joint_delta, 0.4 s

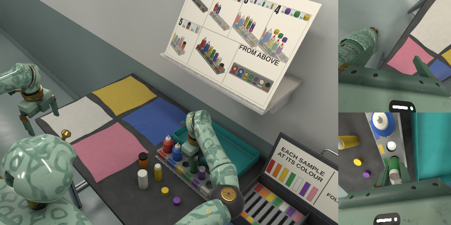R joints 111 32 -88 76 -126 116 -65, 630 -200 87, 0 1 -100, 94 -34 0, 27. L joints 149 68 -106 115 164 -132 7, 438 331 221, 0 -1 -100, 100 0 0, 110. Torso joints 175. Base. Camera -45 -443 962, 67 35 -66, 46 -89 0

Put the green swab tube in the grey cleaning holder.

R498498499496500497499495 B500500500
